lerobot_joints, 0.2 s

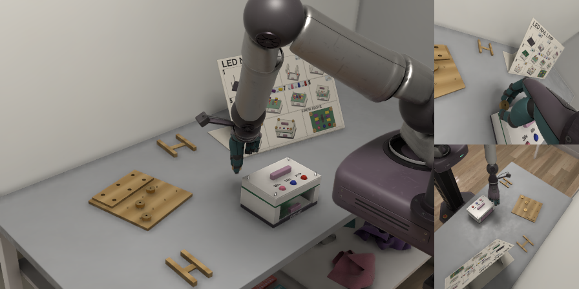R joints -54 62 -42 114 -10 4 90, 499 46 127, 1 0 -100, 69 -72 0, 18, tips 15 31 124, 24 64 125, 6 64 125, -10 43 56, -22 41 51. Torso joints 814. Base. Camera -356 961 891, 62 -61 -49, -69 -73 3
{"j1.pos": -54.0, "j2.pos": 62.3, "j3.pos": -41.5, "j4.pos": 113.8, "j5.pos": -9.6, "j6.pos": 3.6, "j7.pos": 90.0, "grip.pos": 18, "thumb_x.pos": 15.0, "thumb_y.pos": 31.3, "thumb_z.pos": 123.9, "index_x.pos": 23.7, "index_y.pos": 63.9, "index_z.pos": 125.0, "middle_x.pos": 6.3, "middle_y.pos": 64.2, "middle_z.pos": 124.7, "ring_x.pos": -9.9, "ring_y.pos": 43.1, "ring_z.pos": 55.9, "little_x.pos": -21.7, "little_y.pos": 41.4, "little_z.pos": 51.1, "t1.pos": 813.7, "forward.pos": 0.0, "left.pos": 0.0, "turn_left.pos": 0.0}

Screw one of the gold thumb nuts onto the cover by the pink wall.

{"j1.pos": -54.5, "j2.pos": 62.8, "j3.pos": -42.4, "j4.pos": 119.0, "j5.pos": -9.9, "j6.pos": -2.7, "j7.pos": 89.2, "grip.pos": 3, "thumb_x.pos": 16.0, "thumb_y.pos": 41.0, "thumb_z.pos": 120.8, "index_x.pos": 22.7, "index_y.pos": 58.0, "index_z.pos": 123.3, "middle_x.pos": 6.2, "middle_y.pos": 59.3, "middle_z.pos": 122.9, "ring_x.pos": -10.0, "ring_y.pos": 43.4, "ring_z.pos": 55.6, "little_x.pos": -21.4, "little_y.pos": 41.4, "little_z.pos": 51.1, "t1.pos": 813.7, "forward.pos": 0.0, "left.pos": -0.1, "turn_left.pos": 0.0}
